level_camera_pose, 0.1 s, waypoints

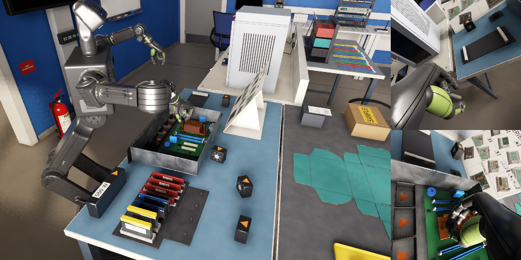R -45 662 1090, 1 100 0, 80 -1 60, 14, tips 12 32 124, 25 61 126, 6 60 125, -10 40 59, -21 40 53. L -216 552 1579, 0 100 0, -100 0 5, 15, tips 15 -26 124, 15 -68 125, 6 -43 74, -10 -40 66, -21 -39 59. Base. Camera 745, 2 56 83, 100 -3 0
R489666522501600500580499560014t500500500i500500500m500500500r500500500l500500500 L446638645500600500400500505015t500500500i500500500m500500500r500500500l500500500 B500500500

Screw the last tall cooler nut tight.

R489665522501600500599499511000t508530487i496483493m499486493r500501498l500501498 Lt500501500m500500499l501500499
